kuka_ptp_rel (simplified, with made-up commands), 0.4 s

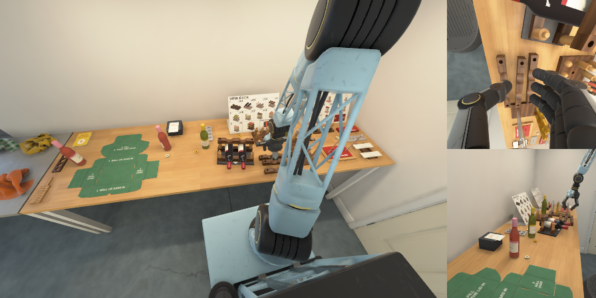R joints 24 24 -2 135 -24 11 6, 502 -238 173, 14 -17 -98, 98 -12 16, 37, tips 0 -31 175, 30 30 178, 0 29 178, -30 29 178. Torso joints 576. Base. Camera 14 186 921, 61 -14 -78, -23 -97 0

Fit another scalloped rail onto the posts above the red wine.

PTP_REL {A1 2.87, A2 0.08, A3 -7.43, A4 4.46, A5 -6.06, A6 -8.18, A7 -4.53}
GRIP(37.6)
